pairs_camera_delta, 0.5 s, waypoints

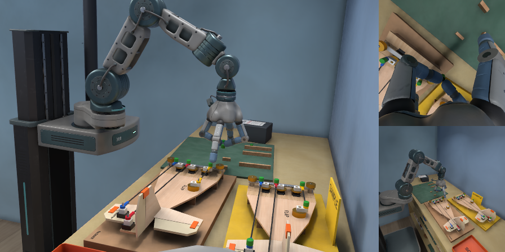R 104 75 1174, -4 97 24, 94 12 -32, 4, tips 0 -11 127, 107 0 151, 0 12 127, -107 0 151. Base. Camera 1254, 4 -97 -24

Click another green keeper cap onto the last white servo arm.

position x=-70 y=+23 z=-168 rotation rx=-0.8 ry=+10.8 rz=+2.7 grip=-4 thumb thumb_x=+0 thumb_y=+1 thumb_z=-1 index index_x=+1 index_y=+0 index_z=+0 middle middle_x=+0 middle_y=-3 middle_z=-3 ring ring_x=-1 ring_y=+0 ring_z=+0 | base forward=+0 left=+0 turn_left=+0.0
